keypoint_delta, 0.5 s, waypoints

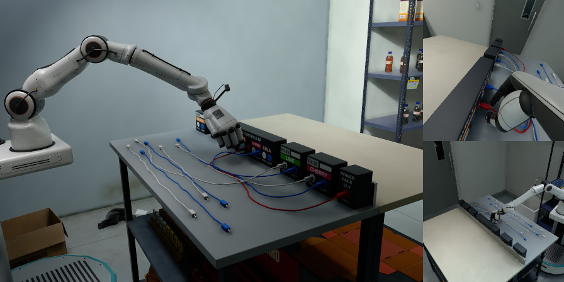R 92 448 1422, 34 92 18, 37 4 -93, 8, tips 20 46 176, 22 88 179, 10 64 95, -14 59 86, -31 57 77. Base. Camera 492, -1 28 96, 100 4 0

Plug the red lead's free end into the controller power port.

R499505499502500496499500504t501501500i500497499m499498509r500497506l501499507 B500500500
